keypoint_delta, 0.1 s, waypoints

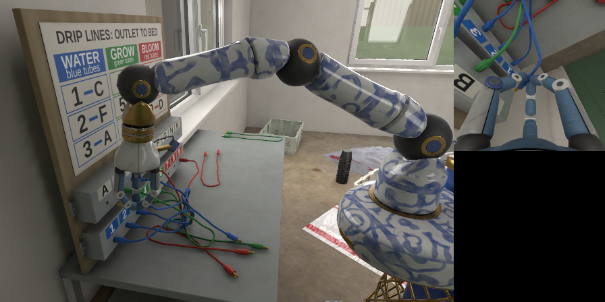R -192 352 523, -13 99 -3, 31 2 -95, 5, tips 0 -14 146, 5 6 144, -6 7 144. Base. Camera 529, 0 40 92, 100 0 0

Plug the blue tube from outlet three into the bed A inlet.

R489507500504500513496500499t500522487i480485483m519485484 B500501500
